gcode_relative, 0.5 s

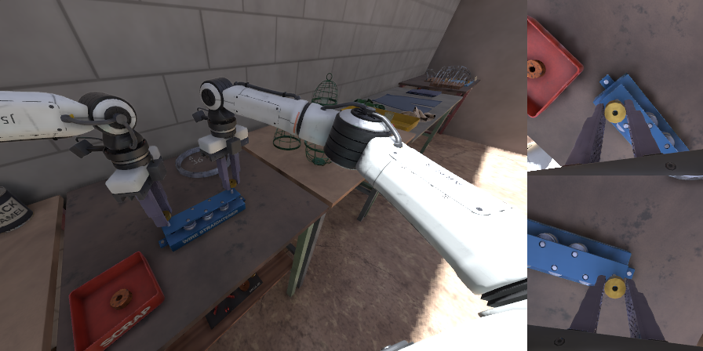R 585 -72 951, 0 0 -100, 50 -87 0, 29. L 512 117 951, 0 0 -100, 98 -18 0, 30. Base. Camera 152 -28 1307, 75 -26 -61, -33 -94 0

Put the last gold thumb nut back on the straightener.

T1 G91 G1 X0.7 Y2.6 Z-7.9 A0.1 B0.0 C0.4 S19.0
T2 G91 G1 X2.7 Y1.0 Z-7.9 A0.1 B0.3 C0.6 S19.1
